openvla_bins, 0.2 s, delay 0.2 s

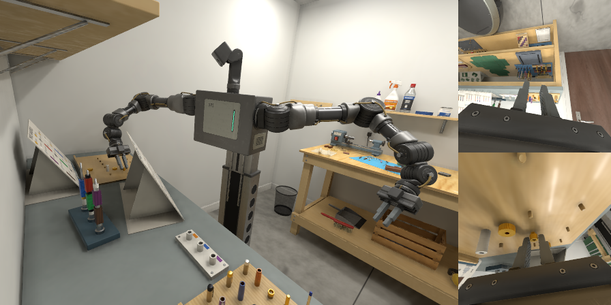R -588 80 1153, 40 91 -15, 64 -15 75, 17. L 520 231 703, -67 74 -8, 36 23 -91, 22. Base. Camera 1341, 9 -96 -28

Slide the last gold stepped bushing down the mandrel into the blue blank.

129 122 126 128 128 128 22 128 128 128 128 128 128 52 128 128 128
